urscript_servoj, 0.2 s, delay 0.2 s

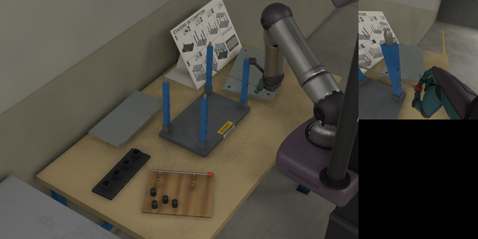R joints 17 62 -17 100 16 -22 54, 543 -313 150, 45 7 -89, 14 -99 -1, 3, tips 18 33 106, 18 58 108, 7 43 64, -9 41 57, -20 38 54. Torso joints 832. Base. Camera -531 1310 1564, 53 -56 -63, -73 -69 0
servoj([0.2995, 1.0884, -0.2978, 1.7503, 0.2767, -0.3801, 0.9476])
rq_move(247)
set_thumb([0.018, 0.033, 0.106])
set_index([0.018, 0.058, 0.108])
set_middle([0.007, 0.043, 0.064])
set_ring([-0.009, 0.041, 0.057])
set_little([-0.020, 0.038, 0.054])
set_torso([0.832])
set_base([0.000, 0.000, 0.0000])

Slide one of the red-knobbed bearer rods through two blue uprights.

servoj([0.2805, 1.0990, -0.3074, 1.7237, 0.2994, -0.3582, 0.9436])
rq_move(254)
set_thumb([0.018, 0.038, 0.104])
set_index([0.020, 0.052, 0.104])
set_ring([-0.010, 0.040, 0.058])
